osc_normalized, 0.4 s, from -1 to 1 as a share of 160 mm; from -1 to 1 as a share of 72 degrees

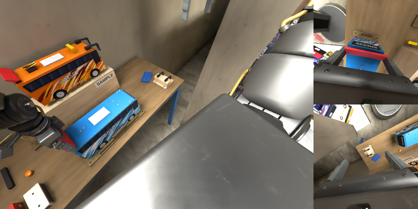R 425 -469 474, 0 0 -100, 0 100 0, 110. L 433 154 185, 0 1 -100, 97 24 0, 107. Base. Camera 107 -44 629, 45 -34 -83, -61 -79 0

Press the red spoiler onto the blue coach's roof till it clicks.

[0.000, 0.000, 0.000, 0.000, 0.000, 0.000, -1.00, -0.006, -0.001, -0.021, 0.000, 0.000, 0.000, -0.76, 0.000, 0.000, 0.001]
